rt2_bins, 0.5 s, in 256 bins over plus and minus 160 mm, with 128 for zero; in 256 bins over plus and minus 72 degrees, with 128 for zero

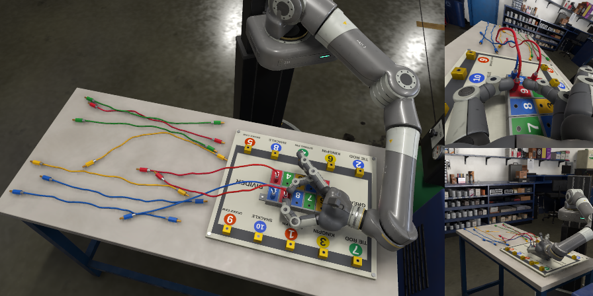R 539 -141 69, -63 -74 -22, -77 59 24, 15, tips 0 -21 159, 30 117 164, 0 17 160, -30 114 165. Base. Camera 910 -408 919, -55 12 -83, 22 97 0

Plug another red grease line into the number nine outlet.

0 126 127 135 128 128 128 248 128 129 128 128 131 125 128 120 129 128 133 125 128 128 128
